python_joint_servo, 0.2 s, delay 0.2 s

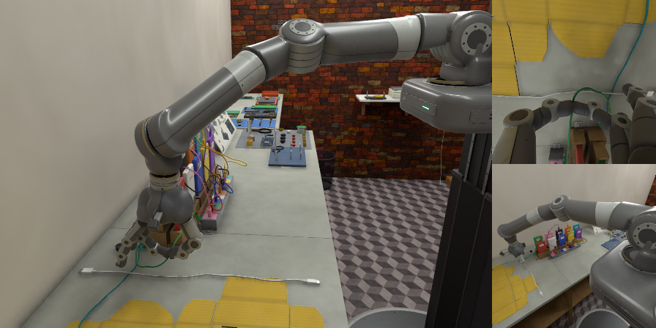R joints 2 88 57 51 129 -79 -104, 752 231 864, 6 -8 -100, 99 -12 7, 0, tips 0 -12 157, 30 94 176, 0 6 160, -30 95 176. Torso joints 911. Base. Camera 583 951 1338, 0 -94 -34, -100 1 -1
arm.servo_j([0.026, 1.544, 0.995, 0.896, 2.260, -1.372, -1.811])
arm.gripper.move(0.000)
arm.move_thumb(0.000, -0.012, 0.157)
arm.move_index(0.030, 0.094, 0.176)
arm.move_middle(0.000, 0.006, 0.160)
arm.move_ring(-0.030, 0.095, 0.176)
torso.move(0.911)
base.move(0.000, 0.000, 0.000)

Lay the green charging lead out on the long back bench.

arm.servo_j([-0.023, 1.536, 1.010, 0.842, 2.294, -1.419, -1.800])
arm.move_thumb(0.000, 0.001, 0.149)
arm.move_index(0.030, 0.095, 0.176)
arm.move_middle(0.000, -0.016, 0.144)
arm.move_ring(-0.030, 0.094, 0.176)
